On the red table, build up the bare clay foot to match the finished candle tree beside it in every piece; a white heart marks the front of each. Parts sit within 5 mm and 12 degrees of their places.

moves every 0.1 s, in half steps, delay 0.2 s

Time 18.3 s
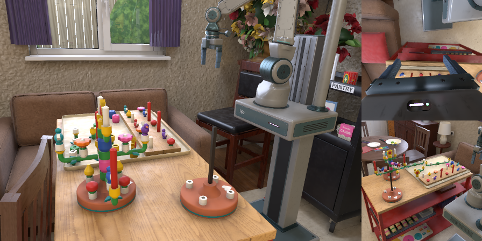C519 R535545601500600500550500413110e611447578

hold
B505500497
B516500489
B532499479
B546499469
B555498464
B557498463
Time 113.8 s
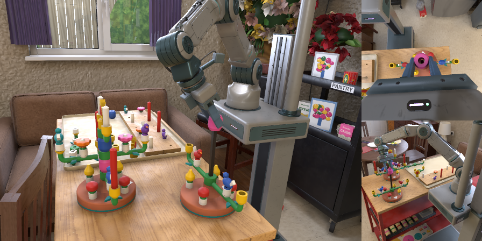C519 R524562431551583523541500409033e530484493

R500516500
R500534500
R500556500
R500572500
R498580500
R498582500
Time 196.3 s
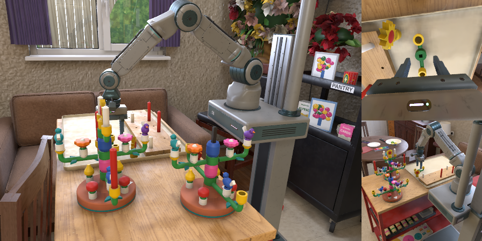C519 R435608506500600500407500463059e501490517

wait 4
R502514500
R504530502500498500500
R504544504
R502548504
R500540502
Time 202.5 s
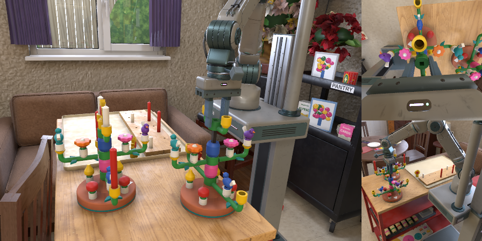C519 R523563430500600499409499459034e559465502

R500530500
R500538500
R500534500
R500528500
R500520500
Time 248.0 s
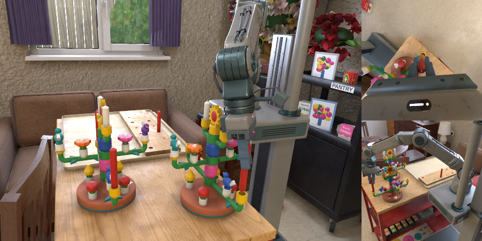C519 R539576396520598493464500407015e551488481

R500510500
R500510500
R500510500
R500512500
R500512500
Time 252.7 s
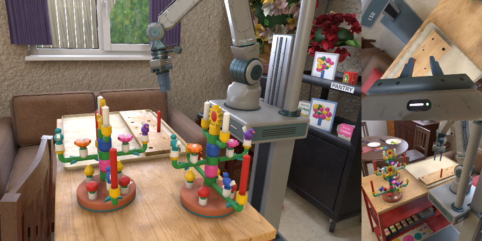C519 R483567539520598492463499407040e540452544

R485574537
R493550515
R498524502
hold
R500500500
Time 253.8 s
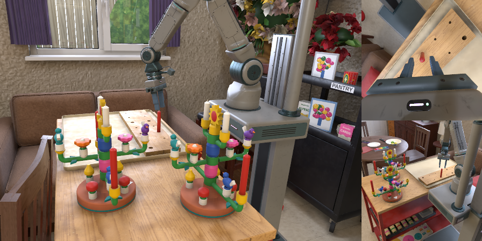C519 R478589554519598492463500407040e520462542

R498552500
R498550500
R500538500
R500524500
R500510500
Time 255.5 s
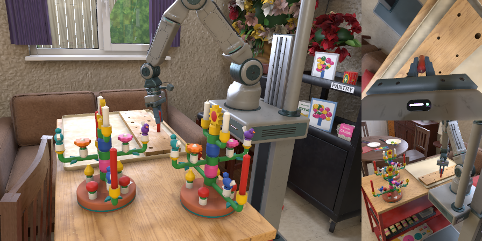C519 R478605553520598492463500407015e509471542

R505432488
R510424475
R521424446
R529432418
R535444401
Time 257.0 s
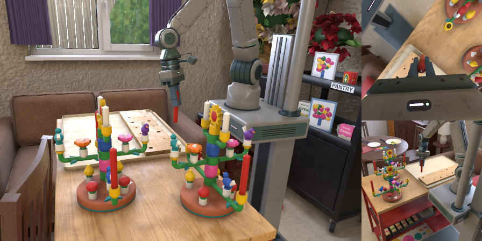C519 R497569495519598493463501407015e546453531

R532518404
R522524436
R511526467
R503516490
hold
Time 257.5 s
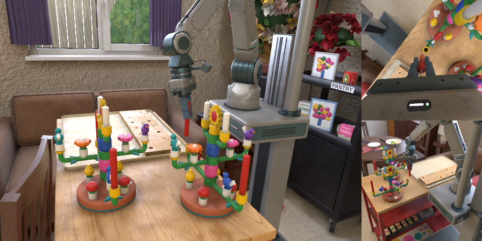C519 R507572469519598493463501407015e546457520

R500500500
hold
hold
hold
R502500500
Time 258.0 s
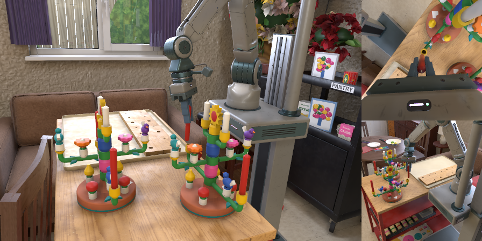C519 R507574467519598492463500407015e545458518

R502500498
R504502494500498498500
R505504492
R505506492
R505506492
R505506492
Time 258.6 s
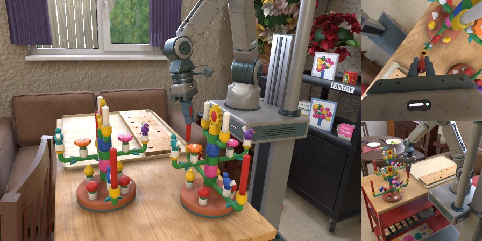C519 R508574466520598493464500407015e545459517

R503506494
R502508496
R500510498
R500510500
R500510502
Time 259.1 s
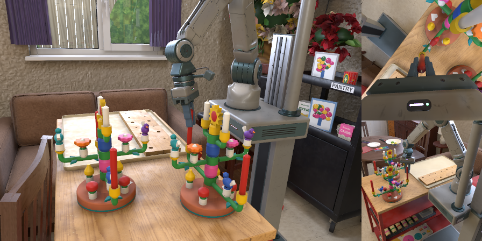C519 R509576465520598493464501407015e545460515

R500510502
R500512500
R500512500
R500510500
R500508500
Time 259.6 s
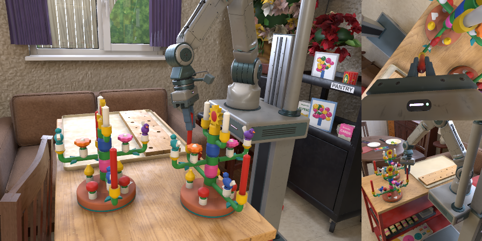C519 R509579465520598493464500407015e544461514

R500508500
R500506500
hold
R500502500498500500515
hold
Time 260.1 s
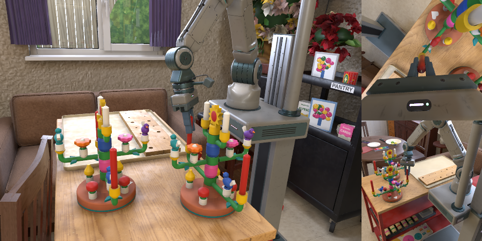C519 R509582465520598493464500407015e543462513

R500500500500500500500
hold
hold
hold
hold
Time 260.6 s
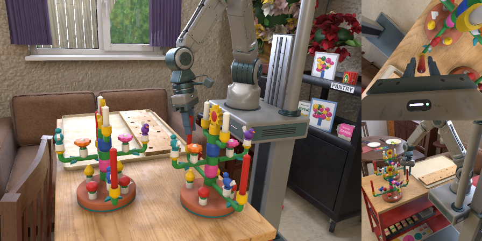C519 R509582465520598492464500407030e543462513

hold
R500482502
R500460502
R502428502
R499406506502500502500
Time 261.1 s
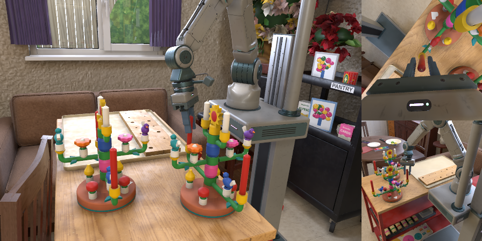C519 R509579465520598492464500407030e543461514

R486402527503500508500
R471416554507500517540
R457438583508500521540
R447458604508500523540
R442476611506500519540
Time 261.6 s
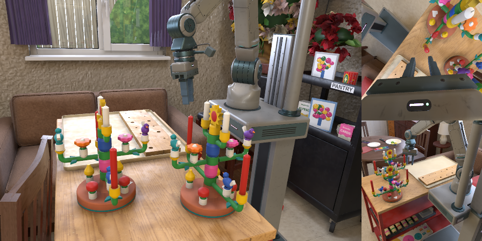C519 R505557472512599495464500407048e552453527

R447488606505500510538
R461496579504500504500
R476500550
R488500523502500502500
R495500508
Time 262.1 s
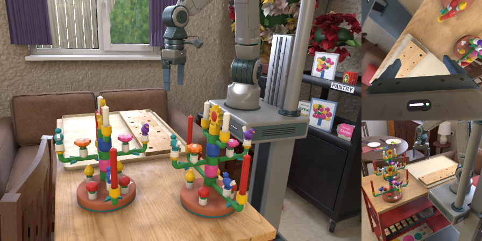C519 R492552497501600499464499407110e556449541

hold
hold
hold
hold
hold
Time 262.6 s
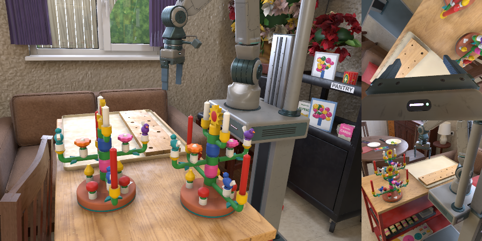C519 R491552499500600500464500407110e556449542

hold
hold
hold
hold
hold
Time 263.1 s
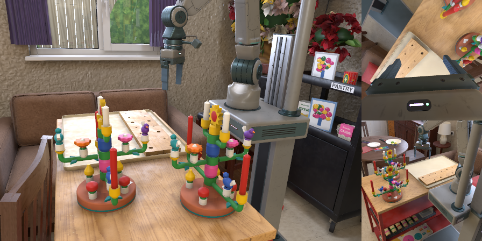C519 R491552499500600500464500407110e556449542

done
